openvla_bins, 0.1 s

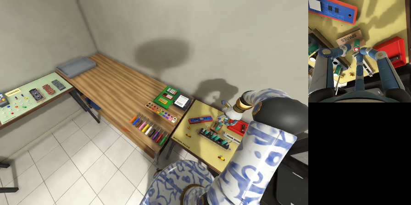R 496 135 722, 0 63 77, 99 9 -8, 19, tips 0 -32 147, 9 5 146, -8 5 147. Base. Camera 1505, 0 -63 -77

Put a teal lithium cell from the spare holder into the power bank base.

128 131 131 128 128 128 34 128 128 128 128 128 128 128 128 128 128 128 128
